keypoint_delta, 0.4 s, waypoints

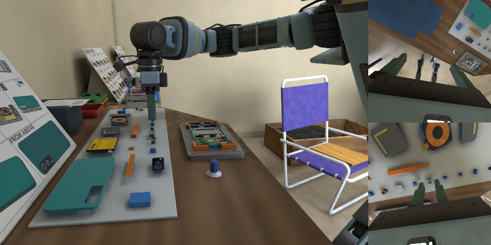R -91 191 701, 0 100 0, -11 0 99, 26. L 93 -58 235, 0 100 0, -35 0 94, 110. Base. Camera 226, 0 30 96, 100 1 0

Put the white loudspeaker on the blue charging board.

R500507502498500503500500494 B500500500
